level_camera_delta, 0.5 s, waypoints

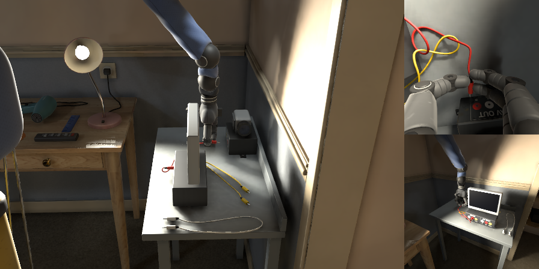R 28 749 1378, 2 100 5, 13 -5 99, 1, tips 0 -15 157, 15 5 160, -15 13 160. Base. Camera 787, 0 46 89, 100 0 0

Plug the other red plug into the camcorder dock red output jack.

R507501509515486496499t500507497i500495497m500493497 B500500500
